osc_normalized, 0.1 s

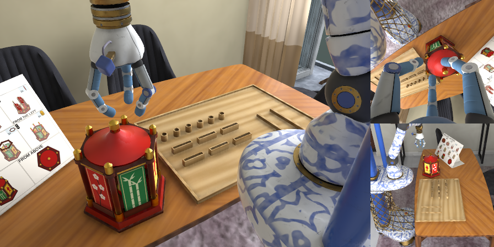R 294 343 1091, -1 0 -100, 86 50 -1, 43, tips 0 -30 146, 25 15 146, -25 15 146. Base. Camera -162 483 1366, 71 -42 -57, -52 -86 -1

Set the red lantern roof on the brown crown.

[-0.036, 0.001, 0.006, 0.000, 0.000, 0.000, 0.40, 0.000, 0.000, 0.000, 0.000, 0.000, 0.000, 0.000, 0.000, 0.000, 0.000, 0.000, 0.000]
